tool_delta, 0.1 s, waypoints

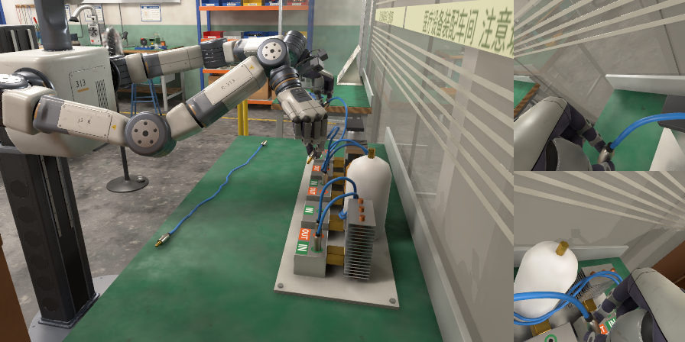R 123 277 779, 12 99 -6, 46 -11 -88, 3, tips 15 34 124, 16 59 126, 6 45 62, -10 43 56, -22 42 51. L 221 277 1238, 13 99 0, -77 11 -62, 3, tips 15 -34 124, 16 -59 125, 6 -45 63, -10 -43 56, -22 -42 51. Base. Camera 1278, 0 38 92, 100 0 0

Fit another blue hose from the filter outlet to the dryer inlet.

R526471534510532505497t502515496i502486495m500500500r500499500l500500500 L528529534489532495497t502486496i502513495m500500500r500501501l501501501 B500500500
